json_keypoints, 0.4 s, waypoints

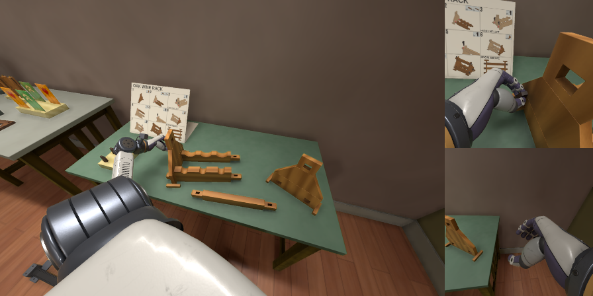R 529 -321 1068, 21 58 -79, 97 1 26, 53, tips 15 12 124, 21 80 126, 4 81 125, -13 81 122, -27 83 109. L 376 616 871, 49 -48 -73, -77 -63 -11, 4, tips 16 -36 124, 24 -55 126, 6 -56 124, -10 -43 56, -22 -42 51. Base. Head 40 44. Camera 113 52 1421, 55 46 -69, 64 -77 0
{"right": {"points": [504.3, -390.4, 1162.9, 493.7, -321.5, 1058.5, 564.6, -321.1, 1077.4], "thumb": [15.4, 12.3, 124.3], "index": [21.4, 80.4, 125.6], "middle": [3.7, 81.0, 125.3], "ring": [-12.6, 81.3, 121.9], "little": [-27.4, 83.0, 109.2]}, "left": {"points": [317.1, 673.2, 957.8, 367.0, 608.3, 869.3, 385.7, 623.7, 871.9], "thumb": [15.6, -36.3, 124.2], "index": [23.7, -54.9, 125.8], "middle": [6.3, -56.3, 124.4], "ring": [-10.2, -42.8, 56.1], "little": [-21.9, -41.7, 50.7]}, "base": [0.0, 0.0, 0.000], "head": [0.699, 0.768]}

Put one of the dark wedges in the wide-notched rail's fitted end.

{"right": {"points": [504.5, -390.1, 1162.9, 493.8, -321.3, 1058.5, 564.9, -320.9, 1077.4], "thumb": [15.4, 11.8, 124.3], "index": [21.5, 80.6, 125.5], "ring": [-12.6, 81.5, 121.9], "little": [-27.4, 82.4, 108.8]}, "left": {"points": [333.0, 679.8, 953.1, 375.6, 613.3, 862.2, 391.1, 626.0, 862.4], "thumb": [18.3, -56.2, 116.8], "index": [21.0, -43.4, 121.0], "middle": [5.3, -48.2, 121.4], "ring": [-10.6, -42.2, 56.0], "little": [-21.2, -40.9, 51.1]}, "base": [-0.1, 0.2, 0.000]}
